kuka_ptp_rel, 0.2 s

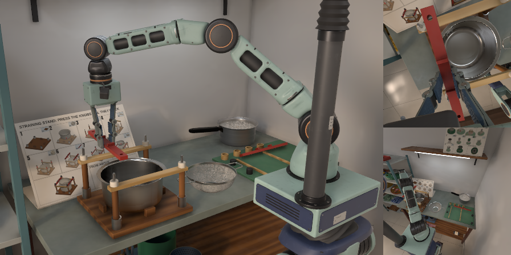R joints -42 44 8 58 -6 79 52, 463 443 1114, -1 -2 -100, -5 -100 2, 23. Torso joints 425. Base. Camera -652 916 1551, 77 -55 -32, -58 -82 1

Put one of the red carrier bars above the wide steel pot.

PTP_REL {A1 -1.41, A2 3.98, A3 0.27, A4 -4.13, A5 -0.82, A6 -0.06, A7 -1.11}
GRIP(0.4)
